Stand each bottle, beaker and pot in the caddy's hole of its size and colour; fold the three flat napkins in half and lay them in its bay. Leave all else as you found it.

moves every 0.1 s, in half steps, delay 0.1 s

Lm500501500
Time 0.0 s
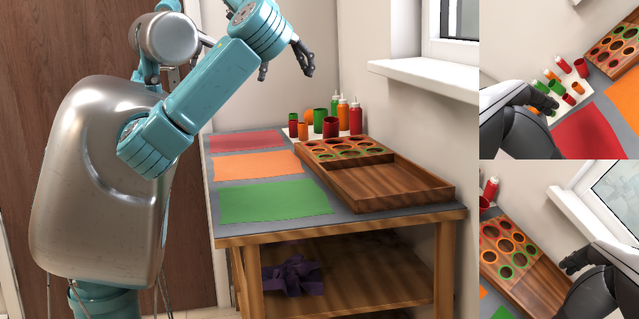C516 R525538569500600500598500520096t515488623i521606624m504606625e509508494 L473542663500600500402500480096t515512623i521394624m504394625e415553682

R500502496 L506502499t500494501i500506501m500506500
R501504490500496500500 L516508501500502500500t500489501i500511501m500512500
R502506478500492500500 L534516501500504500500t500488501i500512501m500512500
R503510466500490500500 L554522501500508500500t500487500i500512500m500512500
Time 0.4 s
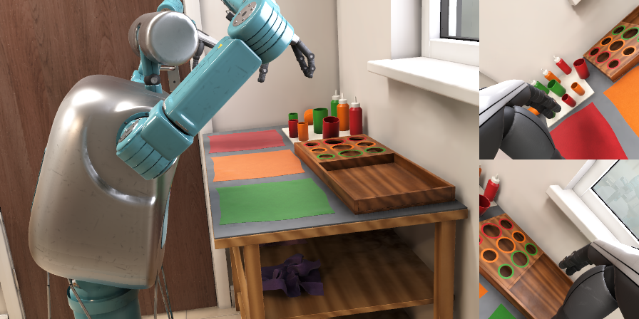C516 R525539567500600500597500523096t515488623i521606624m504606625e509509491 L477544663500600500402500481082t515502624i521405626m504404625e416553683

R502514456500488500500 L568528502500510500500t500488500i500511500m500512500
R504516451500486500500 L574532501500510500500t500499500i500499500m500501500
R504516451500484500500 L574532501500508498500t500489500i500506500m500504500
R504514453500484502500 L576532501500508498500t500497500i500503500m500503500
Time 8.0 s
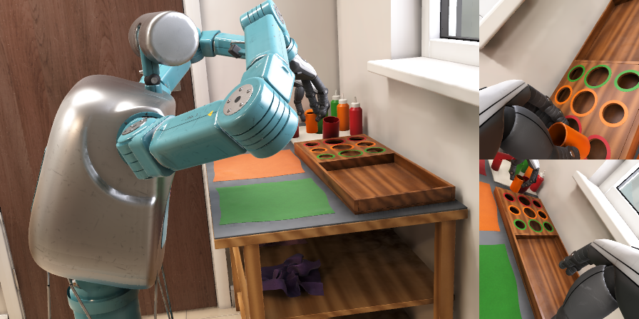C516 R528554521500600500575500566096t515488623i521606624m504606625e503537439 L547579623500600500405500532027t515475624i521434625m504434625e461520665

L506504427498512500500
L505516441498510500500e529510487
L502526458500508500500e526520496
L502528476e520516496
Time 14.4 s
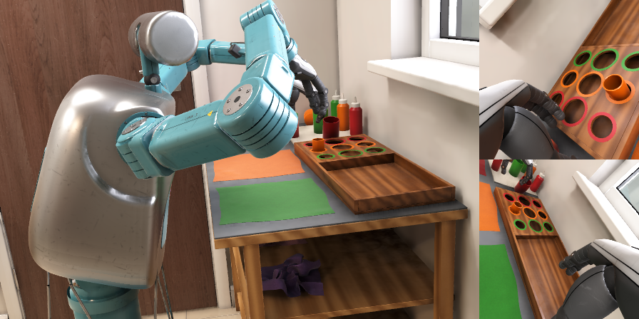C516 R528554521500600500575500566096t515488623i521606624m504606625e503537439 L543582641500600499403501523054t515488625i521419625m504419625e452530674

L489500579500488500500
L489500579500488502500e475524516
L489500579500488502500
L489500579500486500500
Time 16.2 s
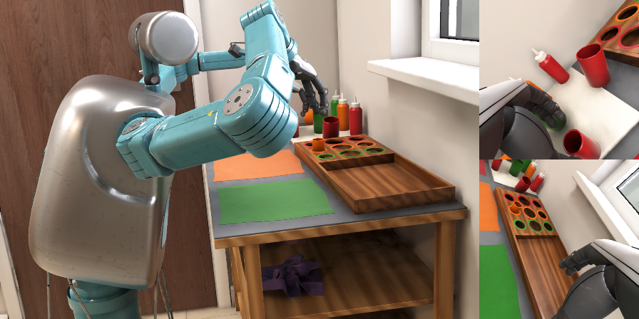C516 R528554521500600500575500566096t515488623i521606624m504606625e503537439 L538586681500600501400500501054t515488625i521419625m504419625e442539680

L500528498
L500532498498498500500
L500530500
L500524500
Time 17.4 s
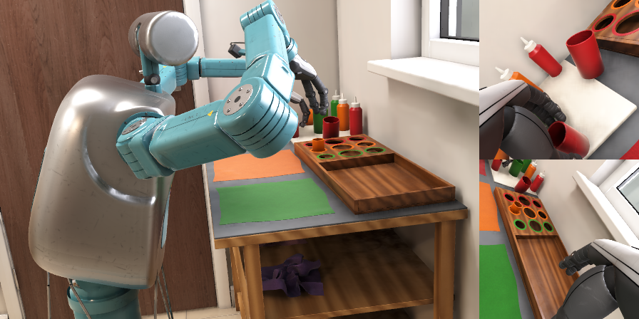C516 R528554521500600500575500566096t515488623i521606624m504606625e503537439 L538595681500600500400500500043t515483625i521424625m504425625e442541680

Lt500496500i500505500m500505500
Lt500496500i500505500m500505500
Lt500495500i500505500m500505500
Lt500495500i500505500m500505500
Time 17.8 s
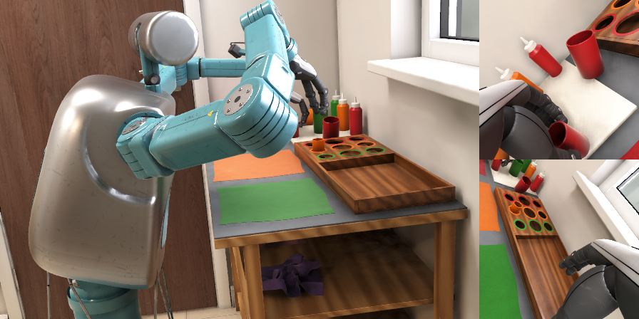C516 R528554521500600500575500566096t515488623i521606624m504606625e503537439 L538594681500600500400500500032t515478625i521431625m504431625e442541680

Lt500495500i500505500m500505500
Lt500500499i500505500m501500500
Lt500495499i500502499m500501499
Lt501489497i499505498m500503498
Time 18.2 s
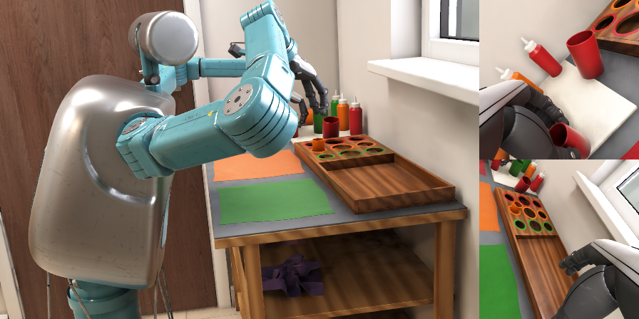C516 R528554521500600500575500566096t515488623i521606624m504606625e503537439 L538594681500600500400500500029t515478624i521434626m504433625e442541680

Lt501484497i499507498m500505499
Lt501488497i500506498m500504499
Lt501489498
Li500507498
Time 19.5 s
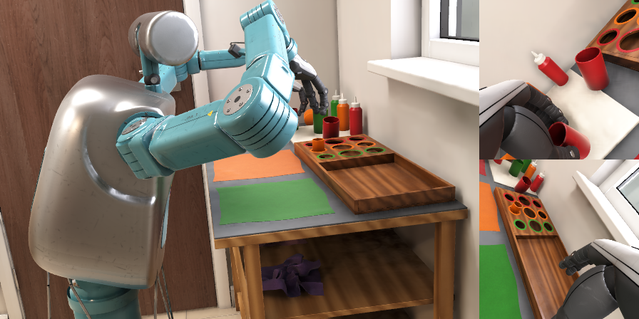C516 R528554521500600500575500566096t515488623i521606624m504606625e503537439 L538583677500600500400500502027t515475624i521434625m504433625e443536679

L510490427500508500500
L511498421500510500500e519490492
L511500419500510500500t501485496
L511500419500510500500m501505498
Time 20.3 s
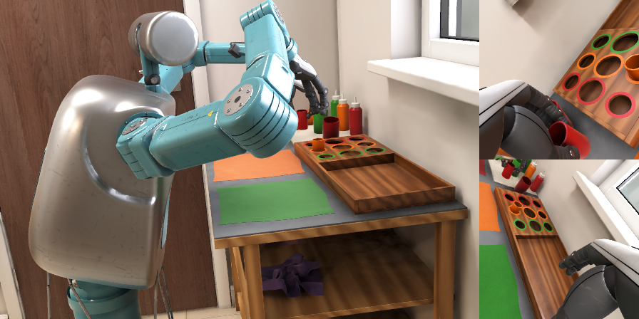C516 R528554521500600500575500566096t515488623i521606624m504606625e503537439 L543581642499600500401499517026t515475624i522434625m504433625e452529673

L509502423498510500500
L508512433498508500500
L507522447500506500500
L503524468500504500500e518506494
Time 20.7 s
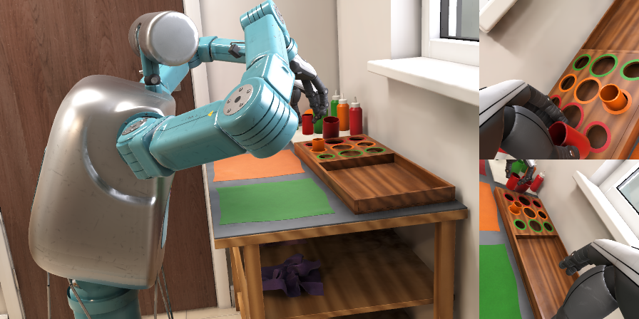C516 R528554521500600500575500566096t515488623i521606624m504606625e503537439 L545582629499600500403499522026t515475624i522434625m504433625e459525669

L501518486
L500510496
hold
hold
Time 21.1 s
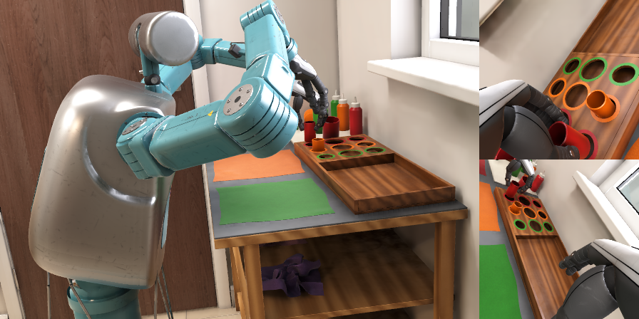C516 R528554521500600500575500566096t515488623i521606624m504606625e503537439 L545585626499600500403499523026t515475624i522434625m504433625e460527669

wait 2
L500502502
L502504502500500498500
L502506502
L502508500498500498500
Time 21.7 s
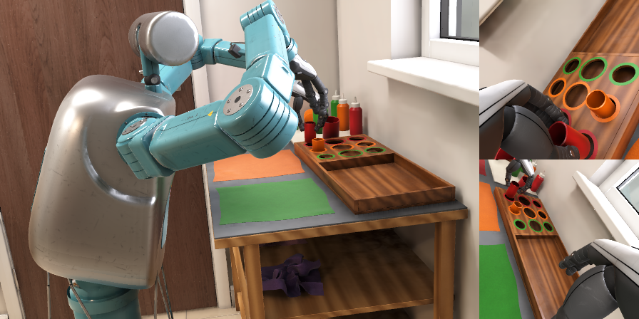C516 R528554521500600500575500566096t515488623i521606624m504606625e503537439 L545586626500600500403500523026t515475624i522434625m504433625e460527669

L502506500498500498500
L502504500
L502504500
L500506500
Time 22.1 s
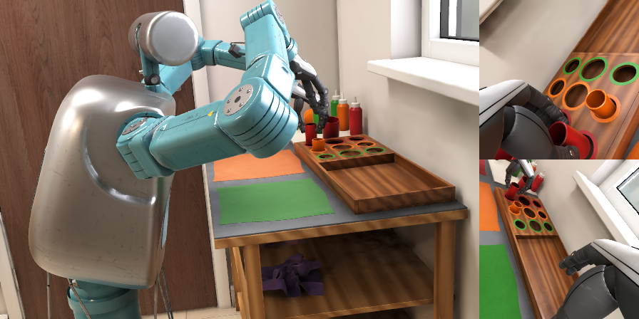C516 R528554521500600500575500566096t515488623i521606624m504606625e503537439 L546587626501600499403501523026t515475624i522434625m504433625e460527669

L500508502
L500510500
L500512500
L500512500
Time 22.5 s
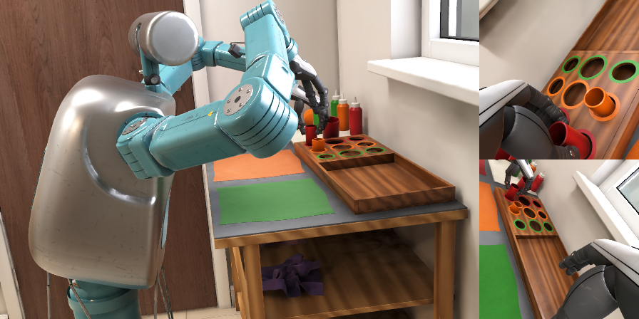C516 R528554521500600500575500566096t515488623i521606624m504606625e503537439 L546589626501600499403501523026t515475624i522434625m504433625e460528670

L500510500
L500510500
L500512500
L500512500
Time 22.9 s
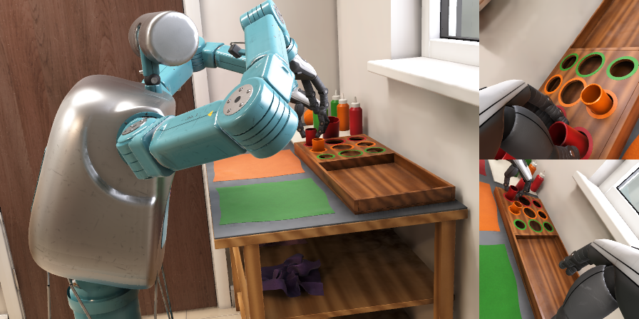C516 R528554521500600500575500566096t515488623i521606624m504606625e503537439 L546591626501600499403501523026t515475624i522434625m504433625e461529670

L500512500
L500512500
L500512500
L500512500
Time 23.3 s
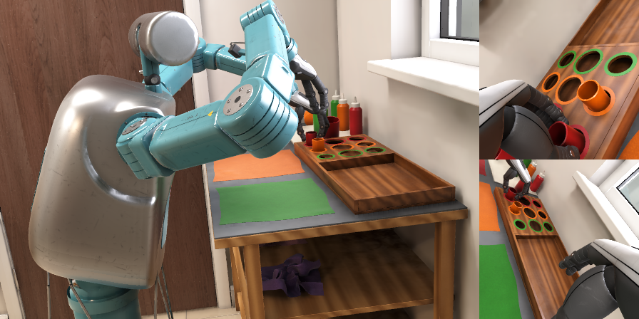C516 R528554521500600500575500566096t515488623i521606624m504606625e503537439 L546594626501600499403501523026t515475624i522434625m504433625e461530670

L500510500
L500510500
L500500500
hold
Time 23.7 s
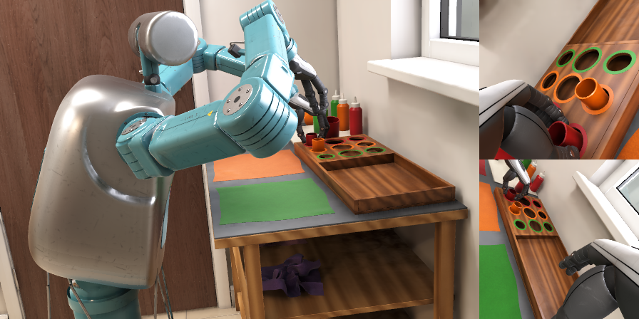C516 R527554521500600500575500566096t515488623i521606624m504606625e503537439 L546595626501600499403502523026t515475624i522434625m504433625e461530670

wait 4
Lt501492499i499505499m500503500
Lt500501500i500501500m500501500
Li500499500m500499500
Lt500501500i500498500m500498500
Lt500501500i500497500m500497500
Lt500502500i500497500m500497500
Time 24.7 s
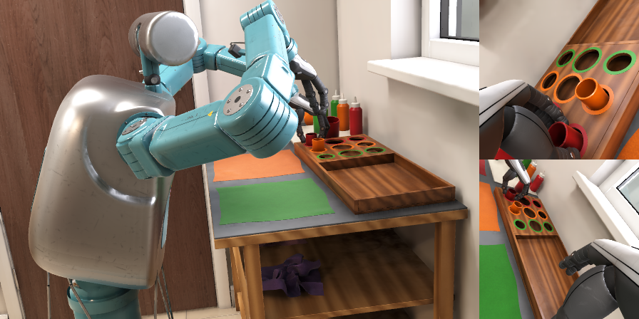C516 R528554521500600500575500566096t515488623i521606624m504606625e503537439 L546595626501600499403501523031t515477624i521431625m504431625e461530670

Lt500508500i500491500m500492500
Lt500509500i500489500m500490500
hold
hold
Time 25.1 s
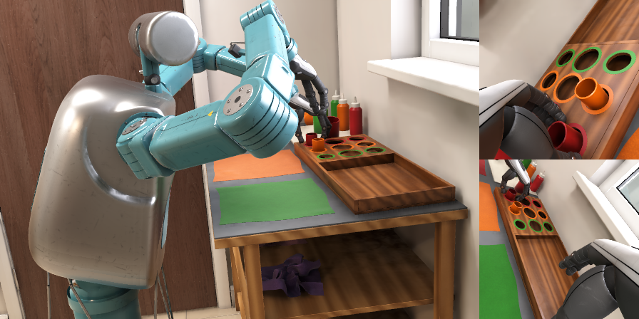C516 R528554521500600500575500566096t515488623i521606624m504606625e503537439 L546595626501600499403501523049t515485624i522421625m504421625e461530670

hold
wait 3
L500490500t500501500i500499500m500499500
L498476500
L498456504
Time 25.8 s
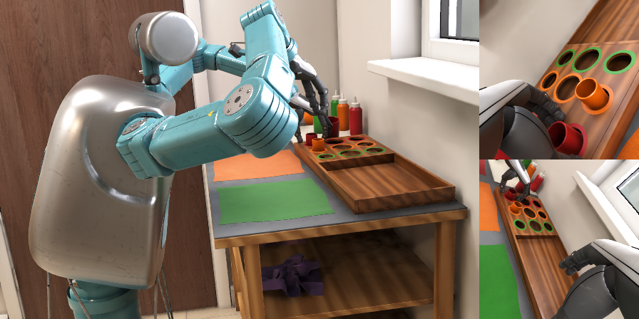C516 R528554521500600500575500566096t515488623i521606624m504606625e503537439 L546593626501600499403501523052t515487624i522419625m504419625e461529670

L499444510500498500500t500501500
L498448524500496500500
L498462542500492500500
L495480561500488500500
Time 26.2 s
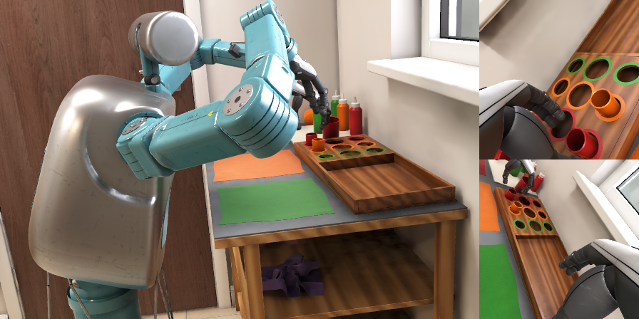C516 R528554521500600500575500566096t515488623i521606624m504606625e503537439 L545583630501600499402501521053t515487624i522419625m504419625e457527671

L494490571500486500500
L493496577500486500500
L493498579502486502500
L493498579502484502500
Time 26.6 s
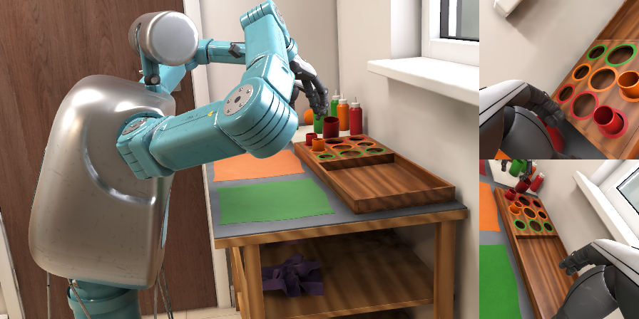C516 R528554521500600500575500566096t515488623i521606624m504606625e503537439 L544581645501600499401501512054t515488624i522419625m504419625e451529674

L493498579500484500500
L493498579500486500500
L493498579502486500500
L493496577502484500500
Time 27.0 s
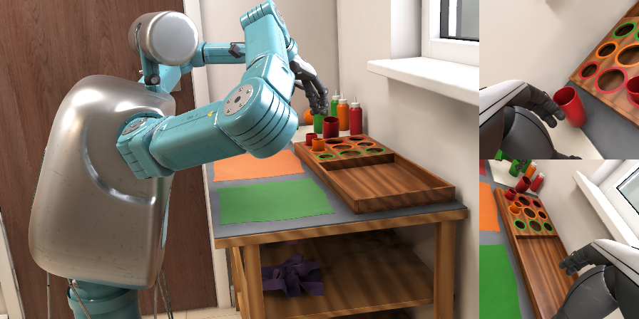C516 R528554521500600500575500566096t515488623i521606624m504606625e503537439 L542580662501600499400501501054t515488624i522419625m504419625e446532677

L493496577502484502500
L495496579500486502500e495516507
L495498579500486500500
L493500579502486500500
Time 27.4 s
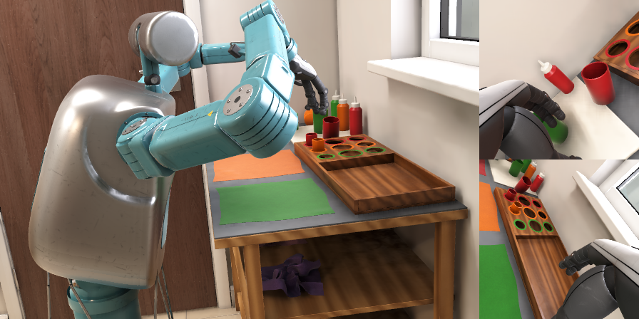C516 R528554521500600500575500566096t515488623i521606624m504606625e503537439 L541580681500600499401500488054t515488624i522419625m504419625e444535678

L493500577502486500500
L497510575500490500500
L501518574500494500500
L502524572502496500500
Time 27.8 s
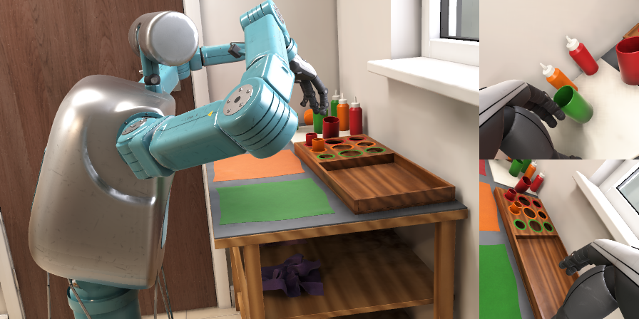C516 R528554521500600500575500566096t515488623i521606624m504606625e503537439 L540581695500600499402500481054t515488624i522419625m504419625e446537678

L502524566
L502520550
L503514530
L501506514
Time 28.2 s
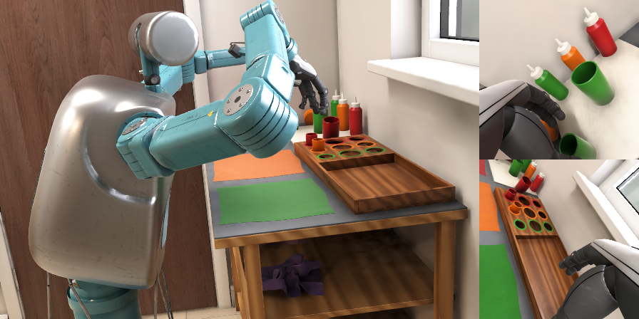C516 R528554521500600500575500566096t515488623i521606624m504606625e503537439 L540586708500600500402500480054t515488624i522419625m504419625e450539678

hold
hold
hold
L500504500
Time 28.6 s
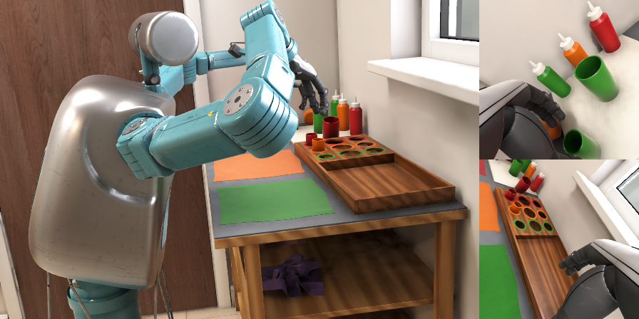C516 R528554521500600500575500566096t515488623i521606624m504606625e503537439 L541586708501600500402501480054t515488624i522419625m504419625e450539678

L500510500
L500520500
L500528500
L500532500
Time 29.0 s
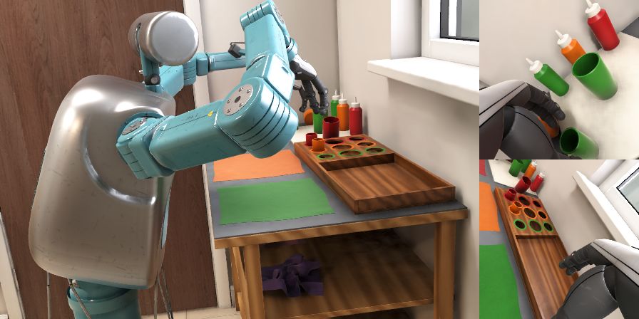C516 R528554521500600500575500566096t515488623i521606624m504606625e503537439 L541590708500600500402500480054t515488624i522419625m504419625e450541678

L500530500500500502500
L500522500
L500514500
hold
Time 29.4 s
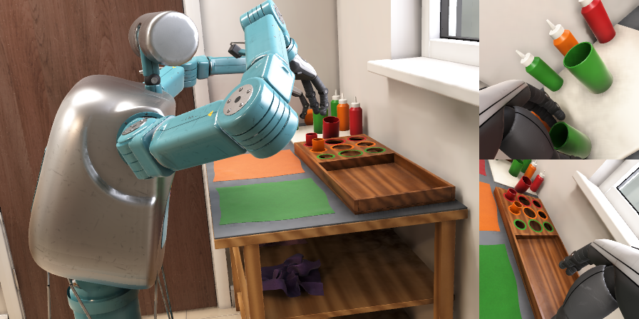C516 R528554521500600500575500566096t515488623i521606624m504606625e503537439 L541594708500600500402500480054t515488624i522419625m504419625e450542678

hold
Lt500497500i500503500m500503500
Lt500495500i500505500m500505500
Lt500495500m500505500
L500500500t500495500i500505500m500505500
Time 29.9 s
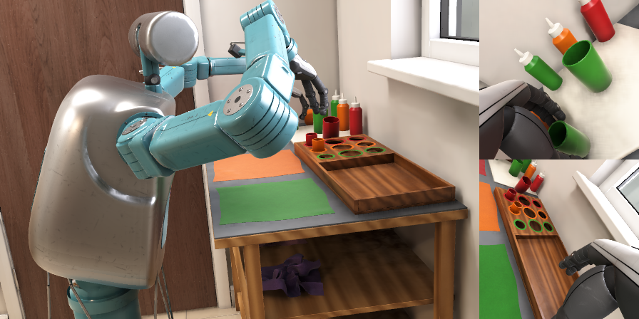C516 R528554521500600500575500566096t515488623i521606624m504606625e503537439 L540595708500600500402500480046t515484624i522423625m504423625e450542678

Lt500496500i500505500m500505500
Lt500496500i500505500m500505500
Lt500496500i500505500m500505500
Lt500496500i500505500m500505500
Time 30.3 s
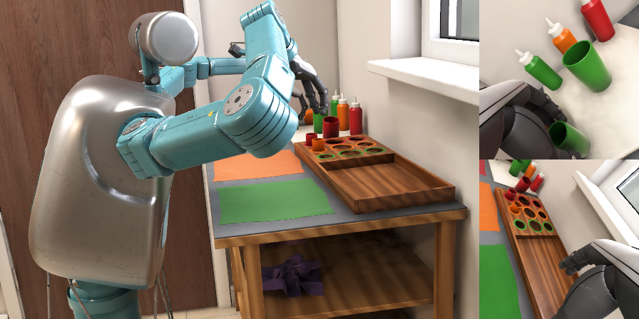C516 R528554521500600500575500566096t515488623i521606624m504606625e503537439 L540595708500600500402500480036t515480624i522428625m504429625e450542678

Lt500496500i500505500m500505500
Lt500496500i500505500m500505500
Lt500500499i500506500m500505500
Lt500496499i499502499m500501499
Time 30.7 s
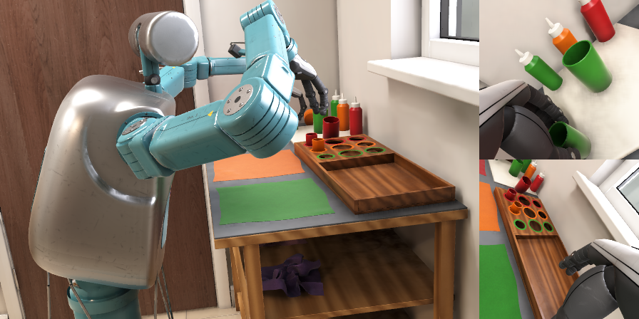C516 R528554521500600500575500566096t515488623i521606624m504606625e503537439 L540594708500600500402500480029t515478625i522434626m504434626e450542678

Lt501489498i499505498m500501499
Lt501482496i499507497m500502498
Li500509497m500504498
Lt501484496i500510497m500506498
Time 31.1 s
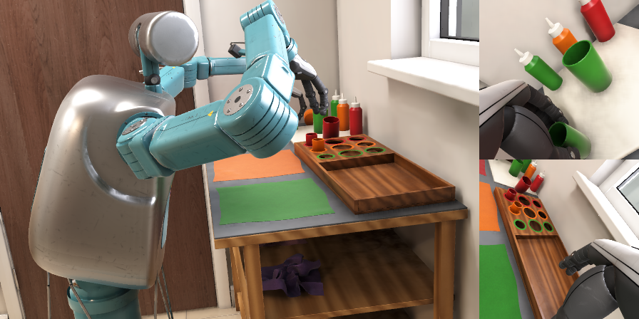C516 R528554521500600500575500566096t515488623i521606624m504606625e503537439 L540595708500600500402500480027t515475624i521433625m504433625e450542678

hold
hold
L500490500
L500476500
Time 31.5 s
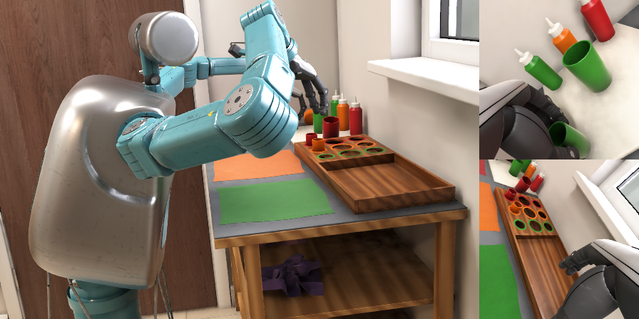C516 R528554521500600500575500566096t515488623i521606624m504606625e503537439 L540594708500600500402500480026t515475624i522434625m504434625e450542678

L500452498
L499438494
L496440482500502500500
L495452466500504500500
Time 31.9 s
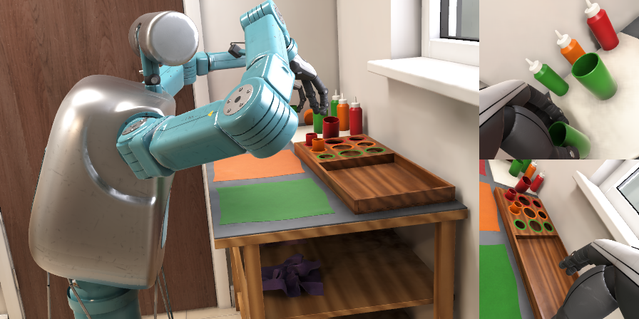C516 R528554521500600500575500566096t515488623i521606624m504606625e503537439 L540584707500600500402500480026t515475624i522434625m504434625e450538678

L493472446498508500500
L492486430498510500500
L489496423500512500500
L489498419500512500500
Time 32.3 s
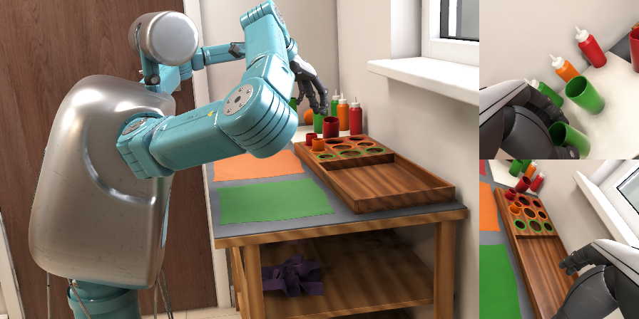C516 R528554521500600500575500566096t515488623i521606624m504606625e503537439 L539579695500600500401500486026t515475624i522434625m504434625e444536679

L489498419498512500500
L489498419498512500500
L489500419500510500500
L489500419500510500500
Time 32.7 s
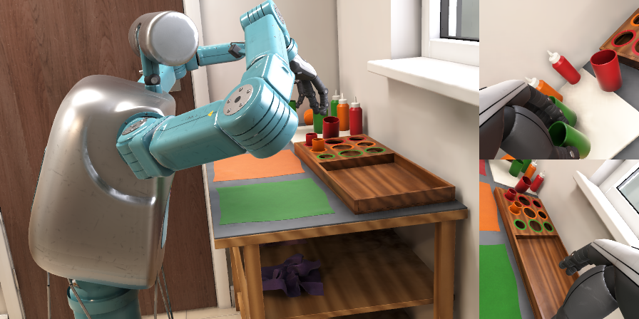C516 R528554521500600500575500566096t515488623i521606624m504606625e503537439 L536578676500600500400500495026t515475624i522434625m504434625e440535679

L489498419498512500500e494498501
L489498419498512500500e500500500
L489498419498512502500
L489498419500512502500
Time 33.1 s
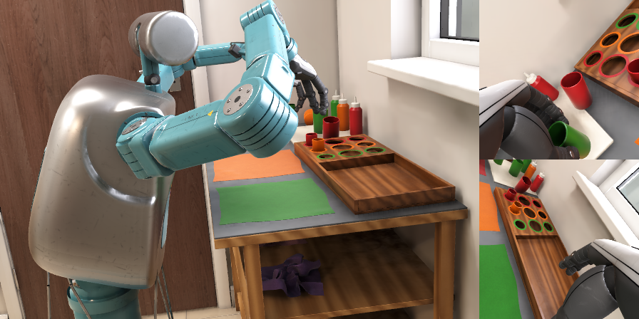C516 R528554521500600500575500566096t515488623i521606624m504606625e503537439 L534578661500600500400500503026t515475624i522434625m504434625e440534679

L489496419500512500500
L489498419498512500500
L489498419498512500500
L489500419498512500500
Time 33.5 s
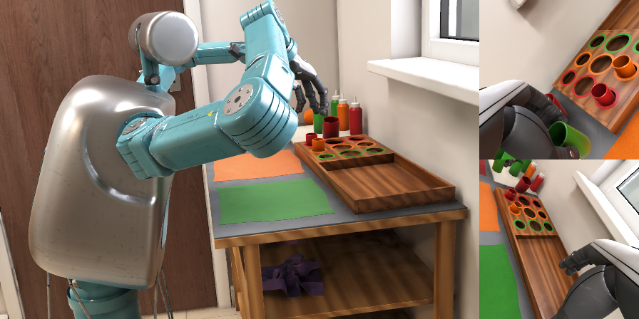C516 R528554521500600500575500566096t515488623i521606624m504606625e503537439 L532578643500600500401500511026t515475624i522434625m504434625e442530677

L489498419500512500500
L489498419500512500500
L489498421498510500500e527480484
L489500427498510500500
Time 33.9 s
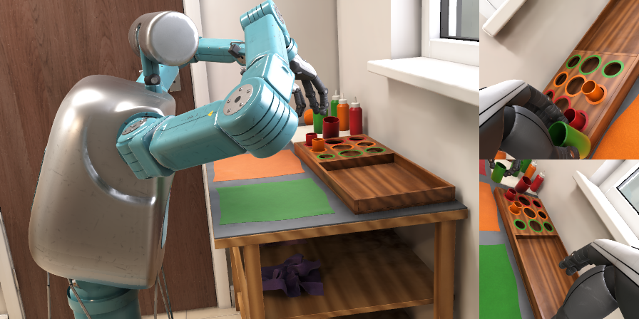C516 R528554521500600500575500566096t515488623i521606624m504606625e503537439 L529577626500600500402500520026t515475624i522434625m504434625e447525673

L491500445500508500500
L495500466500506500500
L499500484
hold
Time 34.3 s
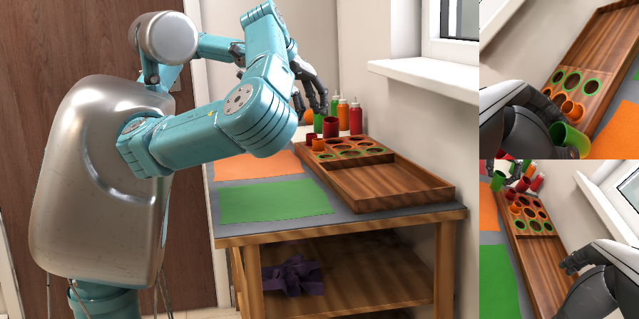C516 R528554521500600500575500566096t515488623i521606624m504606625e503537439 L528577616500600500403500525026t515475624i522434625m504434625e450522671

hold
hold
B502502495
B506506482
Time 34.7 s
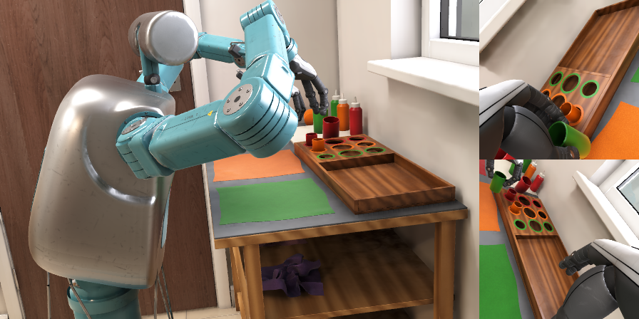C516 R528554521500600500575500566096t515488623i521606624m504606625e503537438 L528577615500600500403500525026t515475624i522434625m504434625e451522671

B512511464
B516516450
B519518443
B519518445
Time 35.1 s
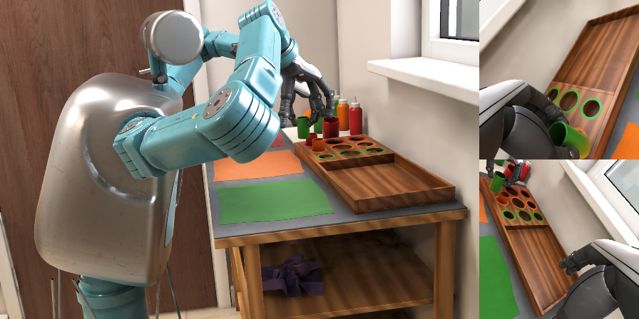C516 R529554511500600500584500555096t515488623i521606624m504606625e493537433 L543577604500600500408500539026t515475624i522434625m504434625e474522670

B515515454
B510510469
B504504487
hold
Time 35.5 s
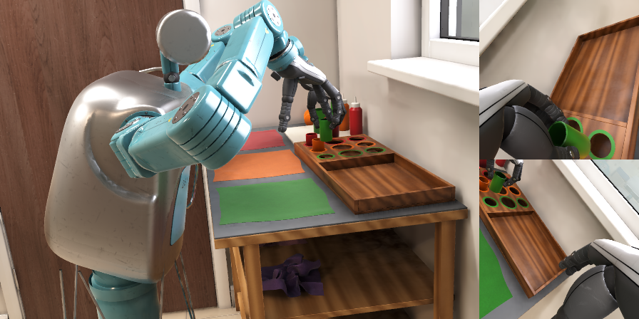C516 R529554503500600500589500546096t515488623i521606624m504606625e485537429 L552577595500600500412500548026t515475624i522434625m504434625e491522668

hold
hold
hold
hold
L500502500
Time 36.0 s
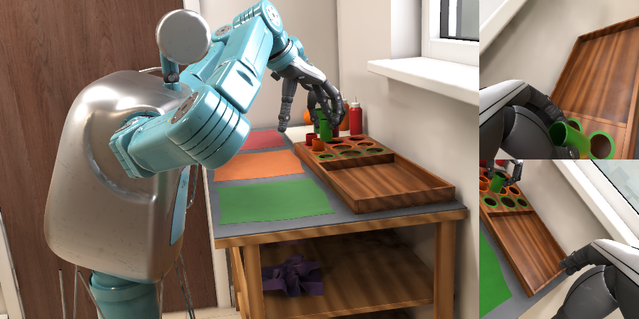C516 R529554503500600500589500546096t515488623i521606624m504606625e486537429 L552577595500600500412500547026t515475624i522434625m504434625e490522668

L500504498
L498508496
L498510496
L498512496
